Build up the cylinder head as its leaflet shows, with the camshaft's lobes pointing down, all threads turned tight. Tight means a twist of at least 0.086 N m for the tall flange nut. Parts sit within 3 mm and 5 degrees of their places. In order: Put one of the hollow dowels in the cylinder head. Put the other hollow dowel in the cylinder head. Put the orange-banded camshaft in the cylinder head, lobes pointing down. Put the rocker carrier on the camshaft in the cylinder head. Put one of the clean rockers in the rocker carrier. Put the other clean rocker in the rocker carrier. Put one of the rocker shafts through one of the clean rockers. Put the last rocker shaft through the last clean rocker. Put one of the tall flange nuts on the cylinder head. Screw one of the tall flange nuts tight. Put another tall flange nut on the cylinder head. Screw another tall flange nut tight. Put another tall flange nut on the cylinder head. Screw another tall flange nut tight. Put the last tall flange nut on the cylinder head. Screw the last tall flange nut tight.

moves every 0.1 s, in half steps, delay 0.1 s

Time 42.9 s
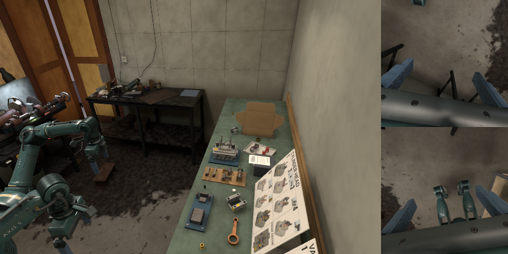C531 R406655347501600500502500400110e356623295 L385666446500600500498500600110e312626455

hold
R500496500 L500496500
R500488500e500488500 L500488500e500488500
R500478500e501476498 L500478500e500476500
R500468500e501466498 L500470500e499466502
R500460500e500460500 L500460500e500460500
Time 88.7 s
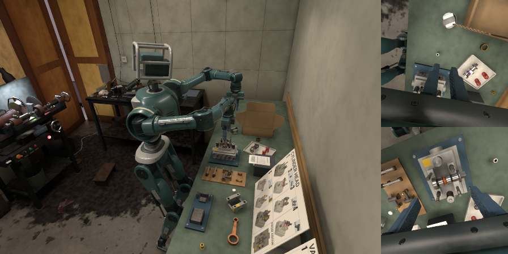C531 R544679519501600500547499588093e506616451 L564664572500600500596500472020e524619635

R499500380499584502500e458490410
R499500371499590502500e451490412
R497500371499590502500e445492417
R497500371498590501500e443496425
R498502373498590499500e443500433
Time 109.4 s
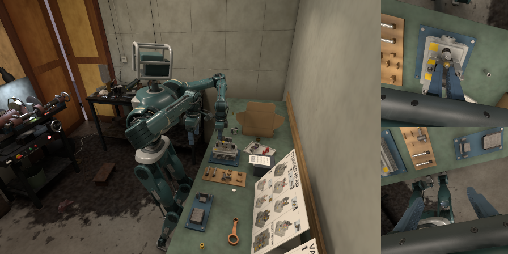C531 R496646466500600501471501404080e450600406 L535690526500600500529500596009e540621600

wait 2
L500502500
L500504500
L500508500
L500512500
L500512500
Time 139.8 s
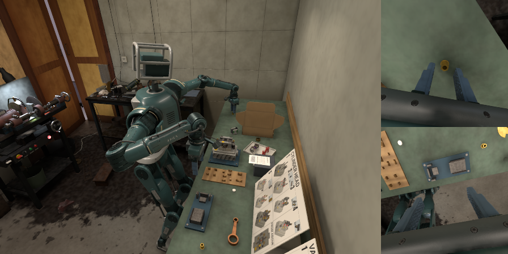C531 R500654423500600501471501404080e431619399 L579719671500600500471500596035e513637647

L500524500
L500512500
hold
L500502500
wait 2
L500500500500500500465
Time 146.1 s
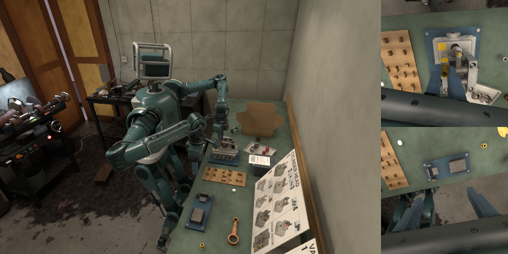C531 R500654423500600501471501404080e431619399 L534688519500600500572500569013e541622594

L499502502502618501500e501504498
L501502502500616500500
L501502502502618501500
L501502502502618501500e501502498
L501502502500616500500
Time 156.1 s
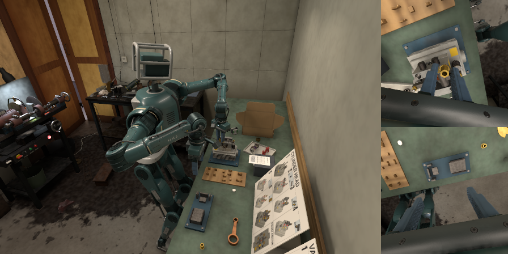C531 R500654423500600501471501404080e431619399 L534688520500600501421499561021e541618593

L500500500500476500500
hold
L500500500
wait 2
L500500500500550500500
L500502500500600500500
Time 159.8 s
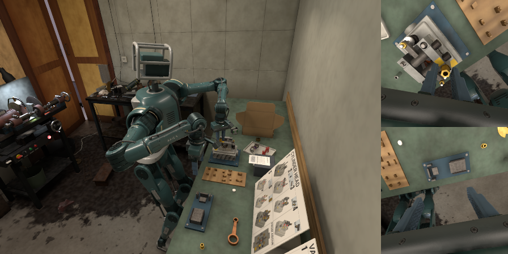C531 R500654423500600501471501404080e431618399 L534689520500600501413500451024e541626594

L500500500500386500500e499492502
L500500500500382500500
L500500500501382498500
L500500500501384498500e500496500
L500500500500384500500
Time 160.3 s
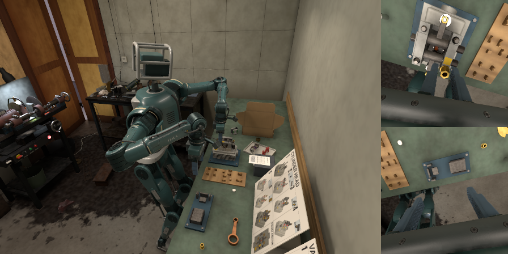C531 R500654423500600501471501404080e431618399 L534689520500600501504501400024e541624594

L500500500500382500500e499492502
L500500500500382500500
L498500499500384500500
L498500499500384500500e500496500
L500500500500382500500
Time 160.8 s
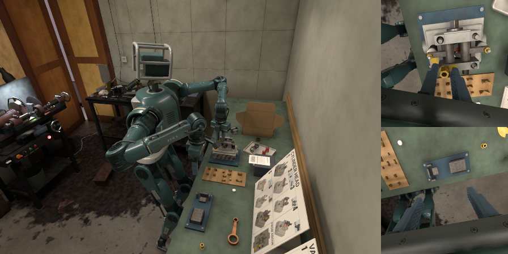C531 R500654423500600501471501404080e431618399 L534689520500600501592500460024e541623594

L500500500500382500500e499488498
L500500500500382500500
L500498500500382500500
L500500500500382500500
L502500501500382500500e499494502
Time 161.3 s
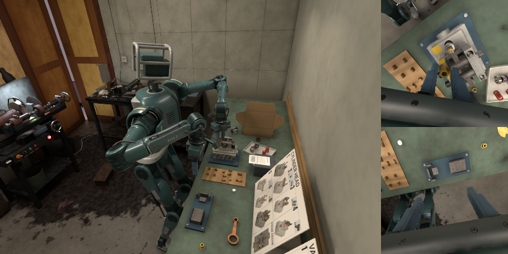C531 R500654423500600501471501404080e431619399 L534689520500600501575500566024e541622593

L500500500500384500500
L500500500500382500500e499490498
L500502500500382500500
L500500500500382500500
L500500500500384500500e499490498
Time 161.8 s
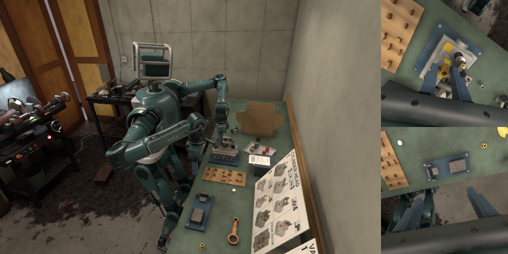C531 R500654423500600501471501404080e431619399 L534689520500600501473499596024e541620593

L500500500500384500500
L500500500500390500476
L500500500500432500500
hold
L500500500501496498500
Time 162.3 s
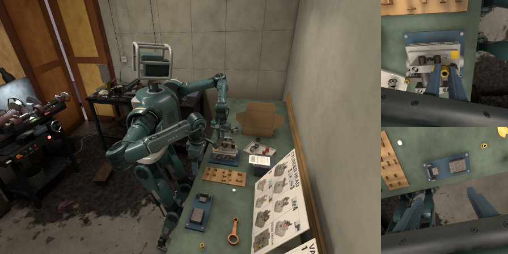C531 R500654423500600501471501404080e431618399 L534689520499600501415499552013e541619593

hold
hold
L500500500500552500500e500500500
L500500500500602500500
L500500500500616500500
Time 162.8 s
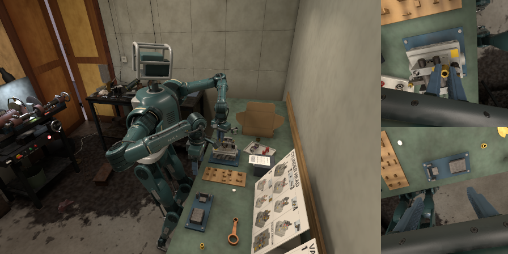C531 R500654423500600501471501404080e431618399 L534689520500600501440499580013e541619593

L500500500500616500500e501506498
L500500500499618502500
L499500502499618502500
L499500502500616500500e500504500
L499500502500618500500
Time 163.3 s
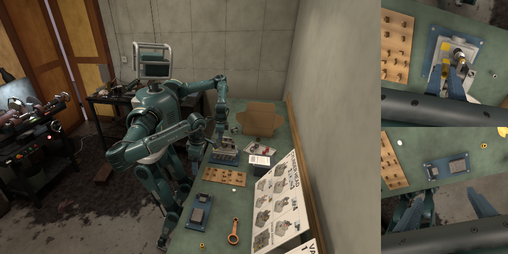C531 R500654423500600501471501404080e431619399 L534689519500600500545500589013e541621593

L499500502500618500500
L499500502500616500500e501506498
L501500502500618500500
L501500502500618500500e500502500
L501500502500616500500
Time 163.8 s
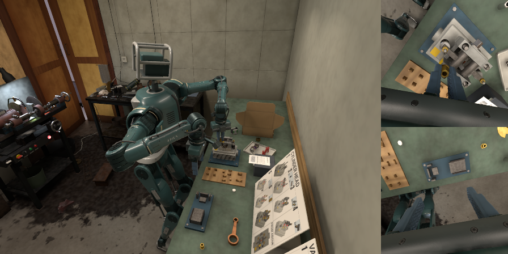C531 R500654423500600501471501404080e431618399 L534689519500600500600500497013e541623594

L501500502500618500500
L501500502500616500500e500502500
L501500502500618500500
L503500503500618500500
L503500503500618500500e500504500
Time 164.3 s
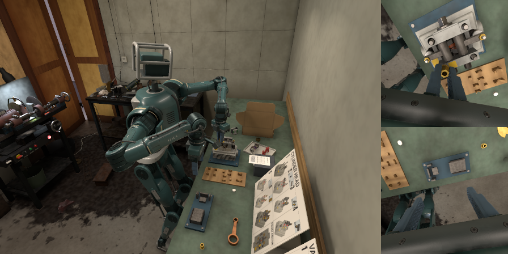C531 R500654423500600501471501404080e431618399 L534689519499600500541501409013e541625594

L503500503500616500500
L503500503500616500500
L504500501500616500500e500502500
L504500501500616500500
L504500501500618500500e500502500
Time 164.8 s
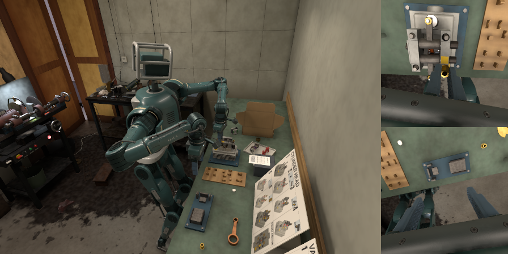C531 R500654423500600501471501404080e431618399 L534689520500600501435500424013e542626594

L504500501500610500511
L502500501500568500500
L502500501500524500500
hold
L500500500500490500500
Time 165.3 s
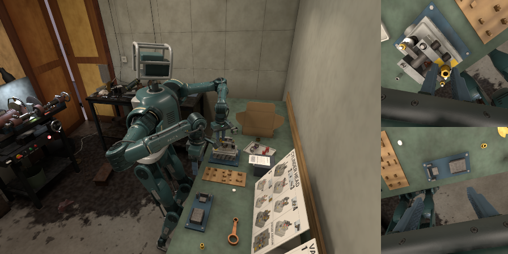C531 R500654423500600501471501404080e431618399 L534689520500600501406500467024e542626594

L500500500500448500500e499490502
L500500500500406500500
L499498498500388500500
L500500500500384500500
L500500500500382500500e499492502
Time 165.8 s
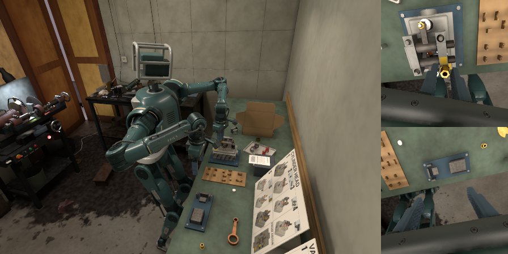C531 R500654423500600501471501404080e431618399 L534689520499600501460500408024e541625594

L500500500500382500500
L500500500501384498500
L500500500500382500500
L500500500500382500500e499492496
L500500500500382500500
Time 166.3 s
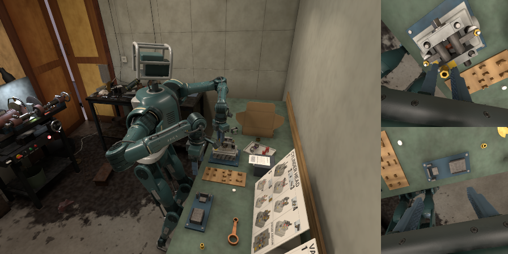C531 R500654423500600501471501404080e431618399 L534689520500600501565501424024e541624594

L498500499500382500500
L500500500500382500500e499494496
L500500500500382500500
L500500500500384500500
L500500500500382500500e499492502
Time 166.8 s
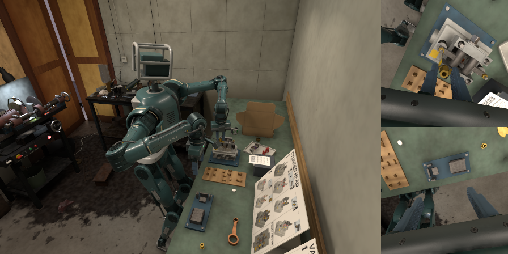C531 R500654423500600501471501404080e431619399 L534689520500600500593500537024e541623594

L502500501500382500500
L500500500500382500500
L500500500500382500500e499494496
L500500500500384500500
L500500500500382500500e499490498
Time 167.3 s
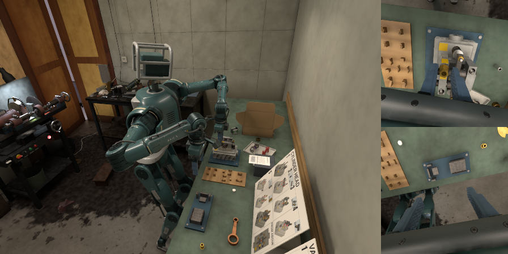C531 R500654423500600501471501404080e431618399 L534689520500600501518499598024e541621593

L500500500500382500500
L500498500500384500500
L500500500500384500500e499490498
L500500500500390500476
L500500500500432500500
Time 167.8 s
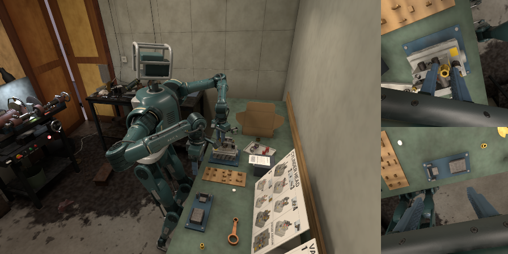C531 R500654423500600501471501404080e431618399 L534689520499600501420499560021e541618593

hold
hold
L500500500500500500500
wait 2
L500500500500546500500
L500500500500590500500
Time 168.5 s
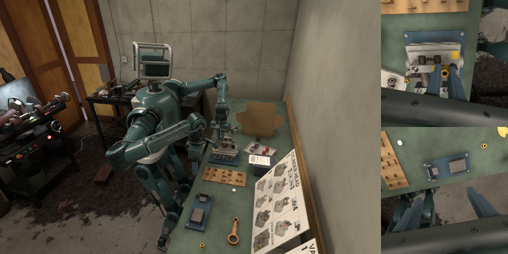C531 R500654423500600501471501404080e431618399 L534689520499600501429499571013e541619593

L500502500500606500500e501504498
L500502500500606500500
L500500500500606500500
L500500500500606500500e501506504
L499500502500606500500
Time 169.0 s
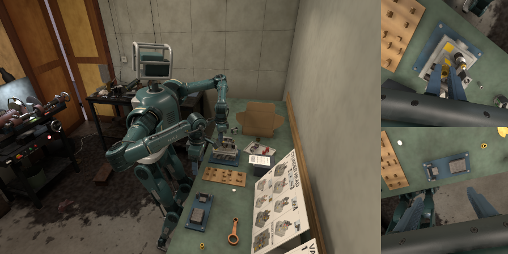C531 R500654423500600501471501404080e431619399 L534689519500600501513499599013e541621593

L499500502500606500500
L499500502500606500500e500502500
L499500502500606500500
L499500502502606501500
L501500502502606501500e501504498
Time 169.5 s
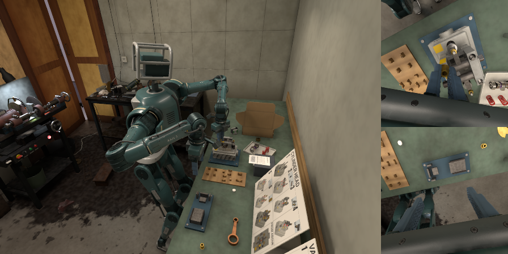C531 R500654423500600501471501404080e431619399 L534689519500600500591500541013e541623593

L501500502502606501500
L501500502502604501500
L501500502502606501500e501504498
L501500502500606500500
L501500502500606500500e499498502
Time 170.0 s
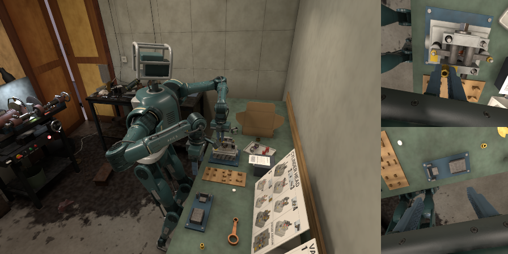C531 R500654423500600501471501404080e431618399 L534689519500600500583500444013e541624594

L503500503500606500500
L503500503500606500500
L503500503500604500500
L503500503500592500500e499498502
L504500501500580500500
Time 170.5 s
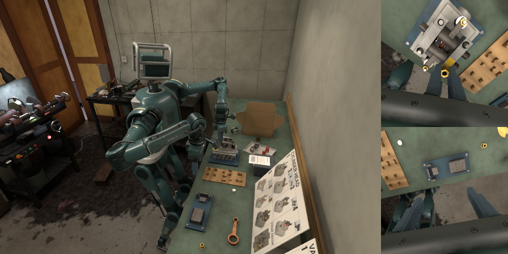C531 R500654423500600501471501404080e431619399 L534689519500600500500500400013e541625594

L504500501500566500500
L504500501500554500500
L504500501500532500500
hold
hold
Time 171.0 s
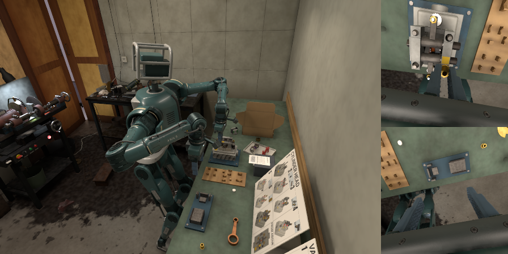C531 R500654423500600501471501404080e431619399 L534689519499600501463500407013e541625594

R502508492500490500460 L502500501501502498511
R501520482500476500460
R499538467500458500460
R498556452500440500466 L500494500
R499570440501424498500 L500464500
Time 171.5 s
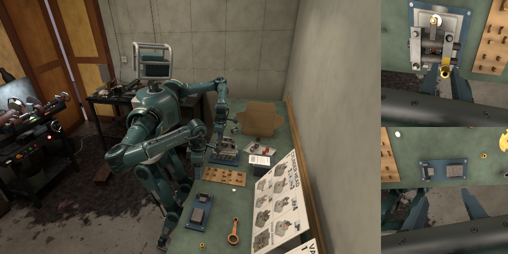C531 R500662416500600500502500400052e428623399 L534689520500600501462501408024e541625594

R499578432501414498500 L501436504
R498580429501410498500 L505438522e493464527
R498580429501408498500 L511456544
R498580429501408498500 L521470570
R498582429500408500500 L525478579498500499500
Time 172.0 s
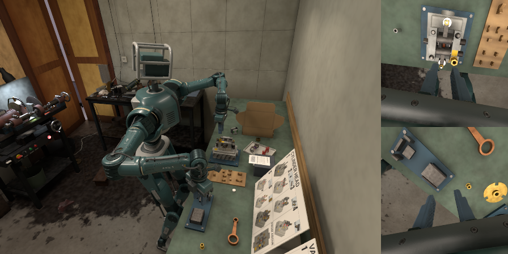C531 R500684396500600501576501435036e425628399 L537675529500600501462501408024e539618604

R500580430499408498500 L516488558
R500578430499410498500e518500501 L507494527
R498572435501420498500e525496498
R502564447501432498500e528502497
R500560467500454500500e524512496 L500502500
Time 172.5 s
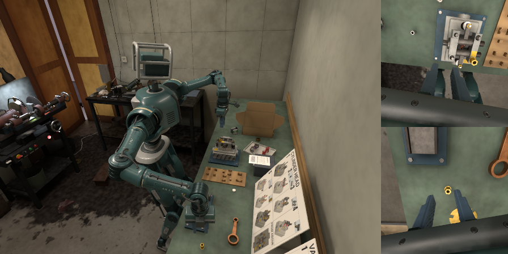C531 R500705378500600501600500508036e430629398 L539673537500600500462500408024e536619612

R501554482498474499500e519512499
R500532492
hold
R500500500501500498500
hold
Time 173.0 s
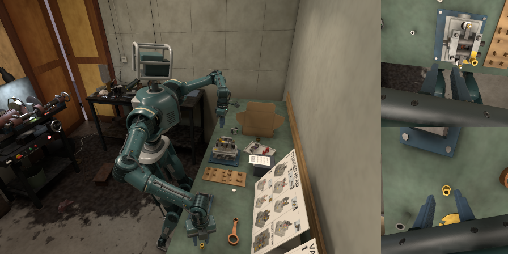C531 R500712376500600500598500519036e433631398 L539673537500600500462500408024e536619612

R500500500500500500500
hold
R504506501
R506514502
R504524501499502502500
R502532501
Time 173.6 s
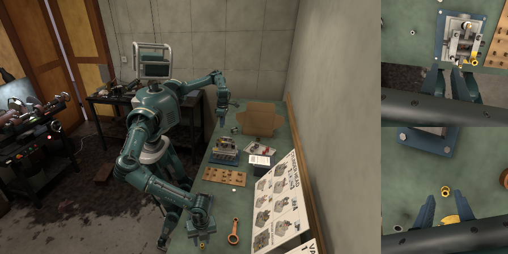C531 R500716376500600500598500519036e435631398 L539673537500600500462500408024e536619612

R502530501
R500520500
R500508500
hold
hold
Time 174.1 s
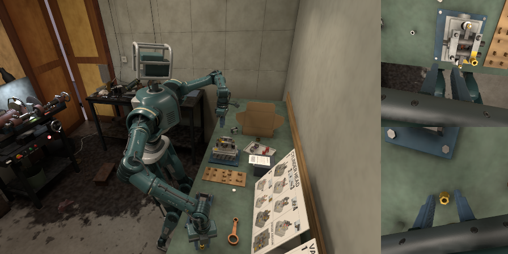C531 R501720376499600500598501519036e437632398 L539673537500600500462500408024e536619612

R500500500498500499464 L500496515
L503492534
L506484562e474496559
L508478589e458494580
L508474610
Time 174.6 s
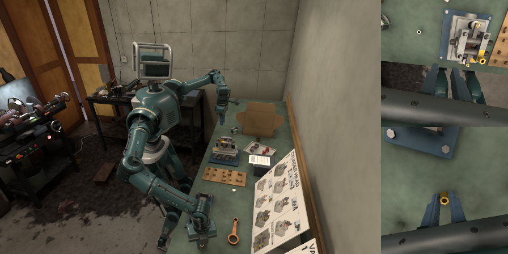C531 R501720376500600499598500519014e437632398 L540671547500600500462500408024e530618625

L510470620
L511472608
R500498500 L508478587
R500490500 L504486557
R502474501 L502492532
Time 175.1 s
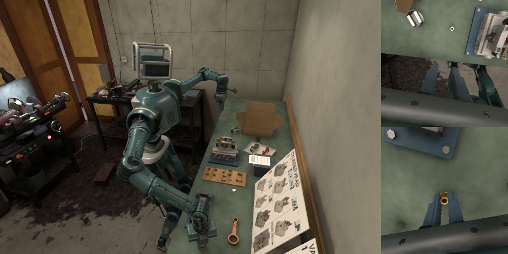C531 R501719376500600499598500519013e436632398 L542663576500600500462500408024e514622645

R502448501
R502424501 L501500502
R503406505502498501500
R505394514502494501500
R515390537500486500500
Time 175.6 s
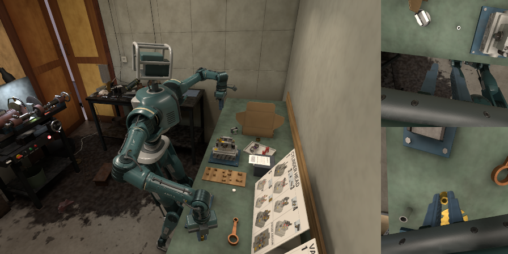C531 R501700377500600500598500520013e430629398 L542663578500600500462500408024e513622646

R523396562500476500500e501478502
R534416592501464502500
R540438614501456502500
R544466623502452501500
R545486628502450501500
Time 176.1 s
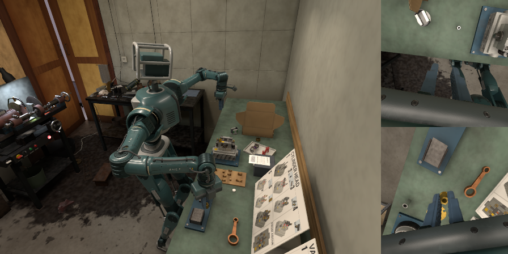C531 R509677400500600499587501549013e435624398 L542663578500600500462500408024e513622646

R543498627502450501500e564476507
R545500626502452499500e573468513
R545500628502452499500
R545500628502450501500
R545502628502450501500
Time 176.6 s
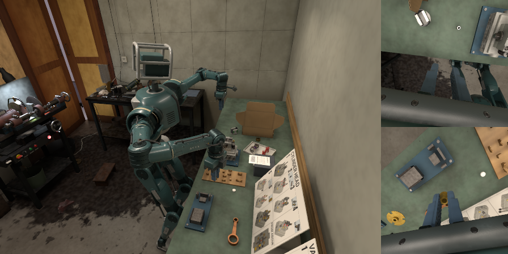C531 R521676436499600499555501584013e457616403 L542663578500600500462500408024e513622646

R543502625502450499500e598482545
R543500625502452499500e597480555
R545500626502452501500e599484565
R545502626502452501500e595494573
R545502628502450499500e590500582
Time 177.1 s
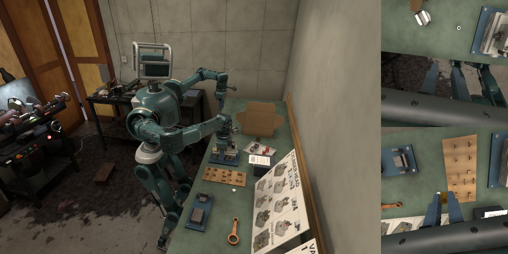C531 R533676471499600499510501600013e484612420 L542663578500600500462500408024e513622646

R545500626501450498500e582500590
R545500626501450498500e575502599
R545500626502452499500e567508605
R544500623502452499500e558514608
R542502615501454498500e546516607
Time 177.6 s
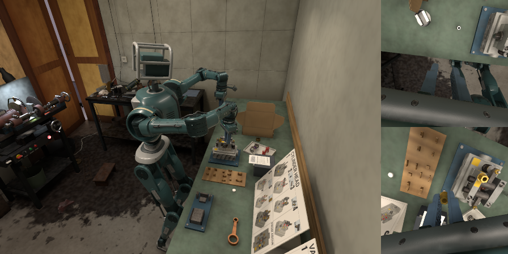C531 R545677511499600500458500591013e504614449 L542663578500600500462500408024e513622646

R537508601501460498500e534516600
R528526574501472498500e521520576
R519538546501482498500
R509528519
R503508503500498500500
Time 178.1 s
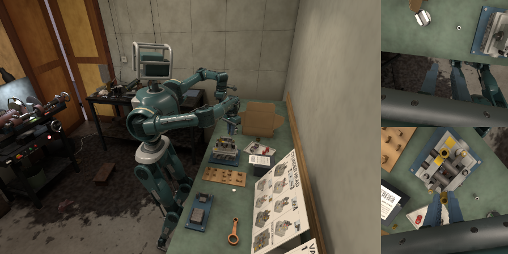C531 R551683529500600500437500578013e510619467 L542663578500600500462500408024e513622646

R501500498
hold
hold
R501506498502500499500
R501510496
